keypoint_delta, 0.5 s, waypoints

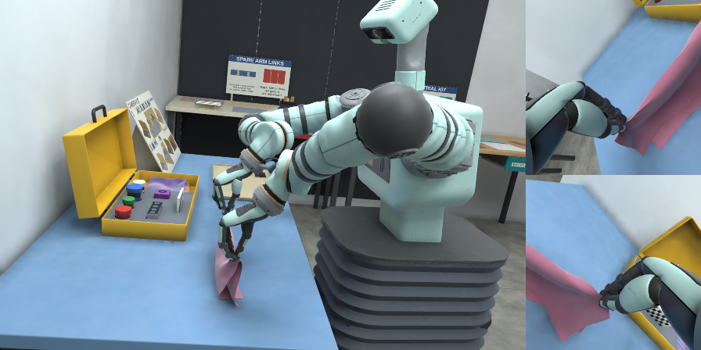R -49 370 970, 0 100 0, -100 0 -10, 0, tips 14 33 105, 20 41 105, 3 38 105. L -15 389 782, 0 100 0, 99 0 10, 0, tips 13 -34 105, 19 -43 106, 3 -40 105. Base. Camera 488, 3 28 96, 99 -11 0

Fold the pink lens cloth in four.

R482518496500500500500500500t500518493i497490496m501495497 L488513497501500501501501500t501486495i498510496m501503498 B500500500
